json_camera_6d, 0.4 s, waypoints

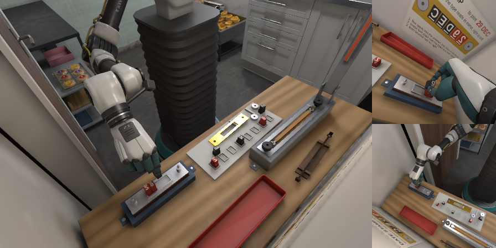R -78 112 502, 23 80 56, 52 38 -76, 4, tips 15 31 124, 16 57 125, 7 45 63, -10 42 56, -22 41 51. Base. Camera 551, -8 -68 -73
{"arm": {"position": [-0.078, 0.112, 0.502], "rotation": [0.820, -0.469, 0.329, 0.524, 0.384, -0.761], "gripper": 0.004, "thumb": [0.015, 0.031, 0.124], "index": [0.016, 0.057, 0.125], "middle": [0.007, 0.045, 0.063], "ring": [-0.010, 0.042, 0.056], "little": [-0.022, 0.041, 0.051]}, "base": [0.000, 0.000, 0.000]}

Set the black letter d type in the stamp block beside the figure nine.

{"arm": {"position": [-0.082, 0.117, 0.501], "rotation": [0.805, -0.479, 0.349, 0.541, 0.355, -0.762], "gripper": 0.000, "thumb": [0.016, 0.044, 0.120], "index": [0.018, 0.044, 0.120], "middle": [0.007, 0.045, 0.063], "ring": [-0.010, 0.043, 0.056], "little": [-0.021, 0.041, 0.051]}, "base": [0.000, 0.000, 0.000]}
